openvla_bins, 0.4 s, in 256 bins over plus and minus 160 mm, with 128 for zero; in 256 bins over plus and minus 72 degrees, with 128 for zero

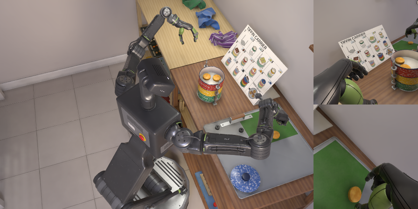R 651 109 1612, 7 72 69, 95 -26 17, 38, tips 15 11 124, 15 83 126, 6 43 74, -10 40 66, -22 39 60. L 198 -391 1814, 22 86 45, -97 18 14, 60, tips 15 -9 125, 21 -85 125, 4 -84 125, -12 -85 122, -27 -87 109. Base. Camera 2286, -4 -60 -80

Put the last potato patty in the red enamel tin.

142 148 134 127 129 128 102 128 128 128 128 128 128 128 128 128 128 128 128 128 128 128 128 128 128 128 128 128 160 128 128 128 128 128 128 128 128 128 128 128 128 128 128 128 128 128 128
